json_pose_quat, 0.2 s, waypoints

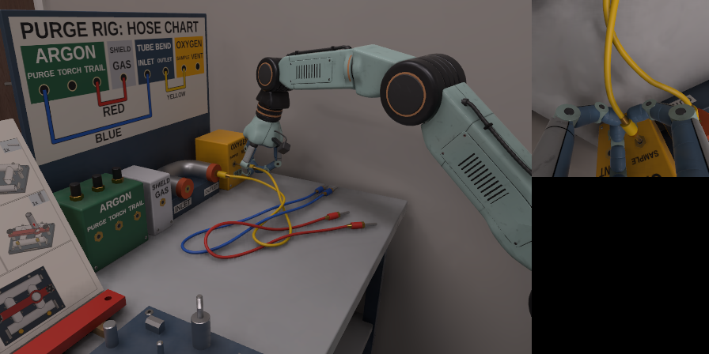R 626 -212 53, 24 -1 -97, 84 50 20, 4, tips 0 -5 129, 12 11 132, -9 1 128. Base. Camera 142 628 419, 44 -82 -36, -88 -48 2
{"arm": {"position": [0.626, -0.212, 0.053], "rotation": [0.106, 0.497, 0.859, 0.057], "gripper": 0.004, "thumb": [0.000, -0.005, 0.129], "index": [0.012, 0.011, 0.132], "middle": [-0.009, 0.001, 0.128]}, "base": [0.000, 0.000, 0.000]}

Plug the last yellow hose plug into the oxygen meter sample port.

{"arm": {"position": [0.630, -0.213, 0.052], "gripper": 0.010, "thumb": [0.000, 0.010, 0.116], "index": [-0.013, -0.008, 0.106], "middle": [0.013, -0.007, 0.109]}}
